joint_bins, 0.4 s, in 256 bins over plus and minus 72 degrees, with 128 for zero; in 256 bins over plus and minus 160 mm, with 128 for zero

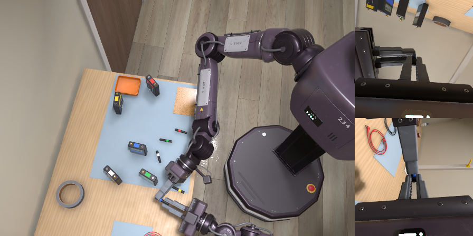R joints 32 50 -63 108 19 -36 146, 627 -142 161, 94 19 -28, 29 2 96, 9. L joints 70 25 -108 76 21 12 -88, 623 -108 161, 44 -89 -11, 86 45 -26, 8. Torso joints 721. Camera 686 40 1302, -22 -30 -93, -81 58 0

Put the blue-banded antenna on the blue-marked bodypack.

128 128 128 128 128 128 128 60 128 128 128 128 128 128 128 0 128
